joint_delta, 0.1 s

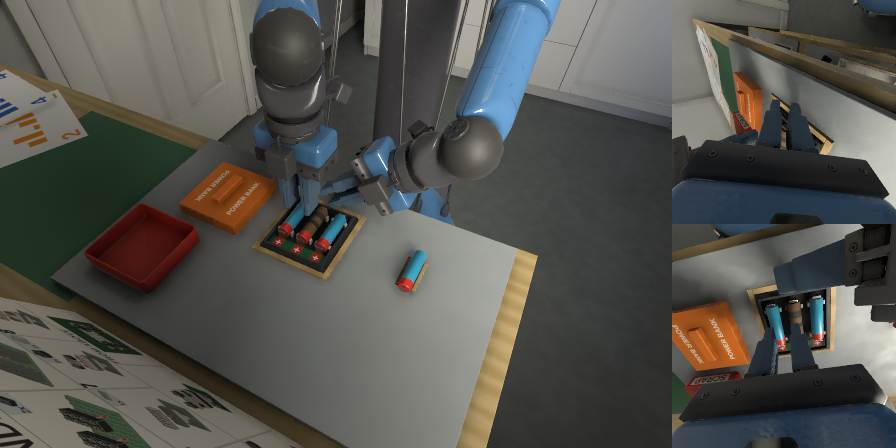R joints -28 15 74 0 -90 33, 473 -5 68, 0 -1 -100, 9 100 -1, 21. L joints -3 1 71 55 -75 -20, 413 21 37, 3 -79 -61, 13 61 -78, 13. Torso joints 787. Base. Camera 850 210 501, -61 -26 -75, -39 92 0

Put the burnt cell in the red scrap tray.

R484519471503513516500 L497508488501516494501 B500500500
